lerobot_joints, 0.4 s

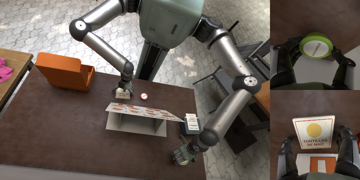R joints 84 24 -113 113 -69 -15 68, 395 -90 29, 0 -1 -100, -35 94 -1, 126, tips 0 -76 145, 23 74 147, 0 74 147, -23 74 147. L joints 92 41 -123 67 -55 1 66, 667 419 62, 20 13 -97, -59 81 -1, 82, tips 0 53 145, 23 -42 146, 0 -46 146, -23 -42 147. Torso joints 758. Base. Camera 825 26 883, -49 -4 -87, -37 92 16
{"right_j1.pos": 84.5, "right_j2.pos": 23.6, "right_j3.pos": -113.4, "right_j4.pos": 113.3, "right_j5.pos": -68.6, "right_j6.pos": -14.8, "right_j7.pos": 67.6, "right_grip.pos": 100, "right_thumb_x.pos": 0.0, "right_thumb_y.pos": -76.4, "right_thumb_z.pos": 144.5, "right_index_x.pos": 23.0, "right_index_y.pos": 74.2, "right_index_z.pos": 146.9, "right_middle_x.pos": 0.0, "right_middle_y.pos": 74.3, "right_middle_z.pos": 146.9, "right_ring_x.pos": -23.0, "right_ring_y.pos": 74.0, "right_ring_z.pos": 146.8, "left_j1.pos": 92.5, "left_j2.pos": 40.5, "left_j3.pos": -122.6, "left_j4.pos": 66.6, "left_j5.pos": -55.1, "left_j6.pos": 0.8, "left_j7.pos": 66.0, "left_grip.pos": 65, "left_thumb_x.pos": 0.0, "left_thumb_y.pos": 53.3, "left_thumb_z.pos": 144.6, "left_index_x.pos": 23.0, "left_index_y.pos": -41.6, "left_index_z.pos": 146.4, "left_middle_x.pos": 0.0, "left_middle_y.pos": -46.0, "left_middle_z.pos": 146.4, "left_ring_x.pos": -23.0, "left_ring_y.pos": -42.2, "left_ring_z.pos": 146.7, "t1.pos": 757.5, "forward.pos": 0.0, "left.pos": 0.0, "turn_left.pos": 0.0}

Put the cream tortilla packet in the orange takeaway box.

{"right_j1.pos": 83.5, "right_j2.pos": 23.5, "right_j3.pos": -113.9, "right_j4.pos": 112.4, "right_j5.pos": -67.8, "right_j6.pos": -15.7, "right_j7.pos": 66.7, "right_grip.pos": 100, "right_thumb_x.pos": 0.0, "right_thumb_y.pos": -74.3, "right_thumb_z.pos": 145.1, "right_index_x.pos": 23.0, "right_index_y.pos": 72.2, "right_index_z.pos": 146.9, "right_middle_x.pos": 0.0, "right_middle_y.pos": 72.2, "right_middle_z.pos": 147.0, "right_ring_x.pos": -23.0, "right_ring_y.pos": 72.0, "right_ring_z.pos": 146.8, "left_j1.pos": 92.5, "left_j2.pos": 40.6, "left_j3.pos": -122.6, "left_j4.pos": 66.7, "left_j5.pos": -55.1, "left_j6.pos": 0.8, "left_j7.pos": 66.0, "left_grip.pos": 53, "left_thumb_x.pos": 0.0, "left_thumb_y.pos": 41.4, "left_thumb_z.pos": 144.8, "left_index_x.pos": 23.0, "left_index_y.pos": -36.8, "left_index_z.pos": 145.5, "left_middle_x.pos": 0.0, "left_middle_y.pos": -34.9, "left_middle_z.pos": 145.6, "left_ring_x.pos": -23.0, "left_ring_y.pos": -37.7, "left_ring_z.pos": 146.6, "t1.pos": 757.6, "forward.pos": -0.1, "left.pos": -0.2, "turn_left.pos": 0.0}
